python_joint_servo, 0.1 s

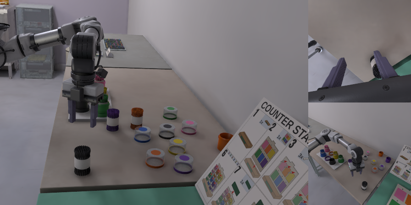R joints 8 108 87 100 72 90 22, 495 -433 123, 0 0 -100, 77 -64 0, 59. Torso joints 545. Base. Camera 327 -1337 544, 37 86 -36, 93 -37 8
arm.servo_j([0.134, 1.878, 1.518, 1.741, 1.255, 1.569, 0.385])
arm.gripper.move(0.059)
torso.move(0.545)
base.move(0.000, 0.000, 0.000)

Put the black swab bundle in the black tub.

arm.servo_j([0.295, 1.860, 1.567, 1.574, 1.282, 1.568, 0.399])
